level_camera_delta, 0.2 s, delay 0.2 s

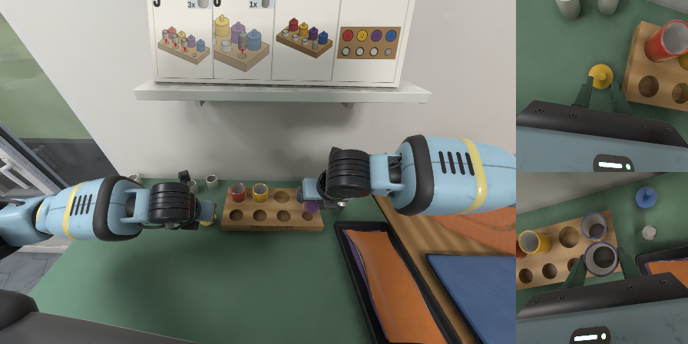R 166 394 323, 2 89 46, 100 -1 -3, 53. L -166 452 303, 1 88 47, 100 0 -2, 32. Base. Head 8 42. Camera 509, 0 67 74, 100 0 0

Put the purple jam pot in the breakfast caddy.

R440506513500500500493 L500500500 B500500500 E500500
